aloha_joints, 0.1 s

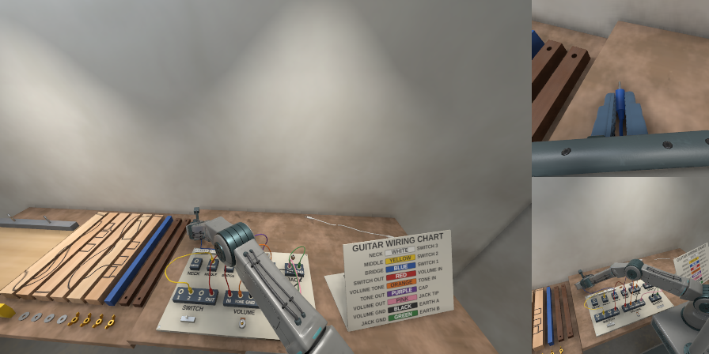R joints -43 75 7 53 -83 19 -89, 687 559 19, 69 33 -64, 42 -91 -1, 11. Torso joints 585. Base. Camera 14 156 769, 85 5 -53, 6 -100 0
[-0.745, 1.313, 0.125, 0.918, -1.454, 0.336, -1.552, 0.10, 0.585, 0.000, 0.000, 0.000]

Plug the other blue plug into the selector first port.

[-0.742, 1.229, 0.149, 1.000, -1.428, 0.362, -1.463, 0.00, 0.585, 0.000, 0.000, 0.000]
